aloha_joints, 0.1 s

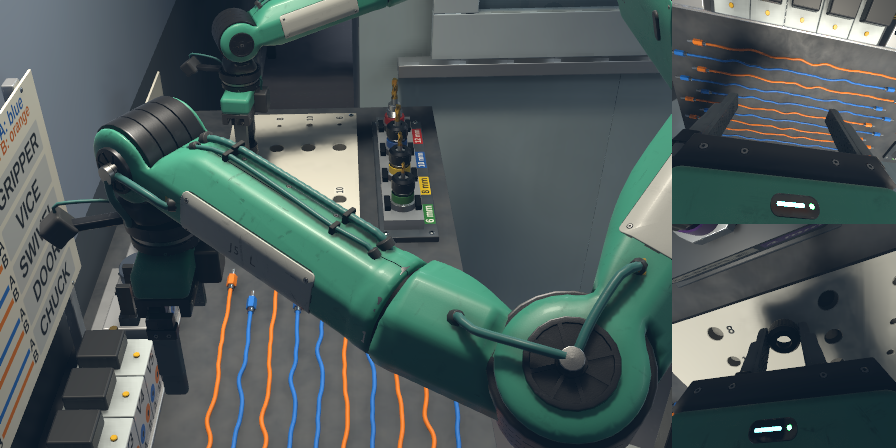R joints 40 38 -51 65 55 -77 25, 644 -387 922, 1 0 -100, -12 -99 0, 36. L joints 49 42 -49 92 61 -101 37, 620 296 1117, 0 0 -100, 0 -100 0, 110. Torso joints 903. Base. Camera 456 890 1676, 2 -81 -59, -100 -1 -2
[0.857, 0.724, -0.861, 1.613, 1.057, -1.755, 0.651, 1.00, 0.702, 0.660, -0.886, 1.140, 0.952, -1.347, 0.430, 0.33, 0.903, 0.000, 0.000, 0.000]

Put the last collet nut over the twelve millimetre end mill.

[0.857, 0.725, -0.860, 1.614, 1.057, -1.755, 0.651, 1.00, 0.674, 0.804, -0.936, 1.330, 1.029, -1.349, 0.054, 0.23, 0.902, 0.000, 0.000, 0.000]
